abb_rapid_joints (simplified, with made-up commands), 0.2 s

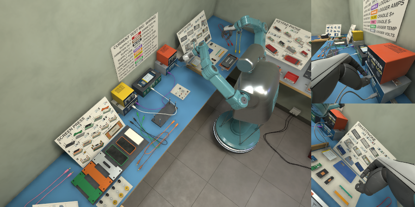R joints 150 72 -80 123 -84 100 -125, 470 -310 220, 0 4 -100, 100 -7 0, 11, tips 15 28 124, 15 65 125, 6 44 75. L joints 139 -3 -112 68 -106 95 -21, 719 44 148, 64 -10 -76, -16 -99 0, 1, tips 16 -35 124, 16 -57 125, 6 -45 63. Torso joints 87. Base. Camera 243 1246 1474, 27 -46 -85, -86 -51 -1
T_ROB_R: MoveAbsJ [149.6,72.4,-79.6,122.7,-83.6,100.1,-124.7], v10, fine, tool0;
T_ROB_R: g_MoveTo 10.9;
T_ROB_R: Set_thumb [15.2,28.4,124.1];
T_ROB_R: Set_index [15.3,64.9,125.3];
T_ROB_R: Set_middle [6.2,43.8,74.6];
T_ROB_L: MoveAbsJ [139.2,-2.9,-111.5,68.0,-106.1,95.1,-20.6], v10, fine, tool0;
T_ROB_L: g_MoveTo 1.1;
T_ROB_L: Set_thumb [16.1,-34.7,123.8];
T_ROB_L: Set_index [16.0,-56.7,125.1];
T_ROB_L: Set_middle [6.5,-45.0,62.9];
Set_torso [86.8];
Set_base [0.0,0.0,0.0];

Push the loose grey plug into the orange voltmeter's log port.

T_ROB_R: MoveAbsJ [149.8,72.3,-79.4,122.6,-83.4,100.3,-124.7], v10, fine, tool0;
T_ROB_R: g_MoveTo 11.4;
T_ROB_R: Set_thumb [14.8,27.7,124.2];
T_ROB_R: Set_index [14.4,65.1,125.6];
T_ROB_R: Set_middle [6.2,43.7,74.6];
T_ROB_L: MoveAbsJ [138.1,-2.9,-110.5,66.1,-107.6,95.2,-22.2], v40, fine, tool0;
T_ROB_L: g_MoveTo 0.6;
T_ROB_L: Set_thumb [17.1,-41.6,121.9];
T_ROB_L: Set_index [16.8,-50.3,123.0];
T_ROB_L: Set_middle [6.5,-45.2,62.9];
Set_torso [85.5];
Set_base [0.1,0.1,0.0];
